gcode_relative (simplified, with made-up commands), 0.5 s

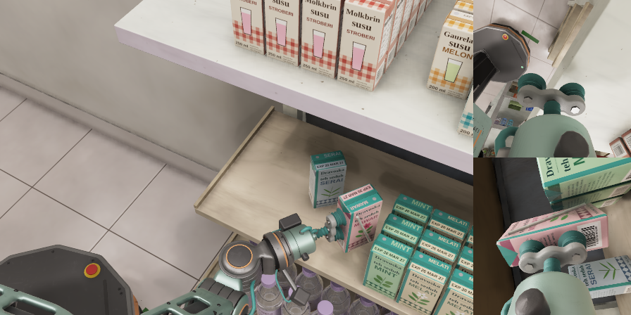R 749 -220 137, 98 18 0, 0 1 -100, 0. L 550 187 460, 2 -10 -99, 84 -54 7, 40. Camera 517 -687 943, 9 63 -77, 97 -22 -7

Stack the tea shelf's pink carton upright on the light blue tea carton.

T1 G91 G1 X-3.7 Y79.2 Z72.9 A-0.3 B-0.1 C3.0 S0.0
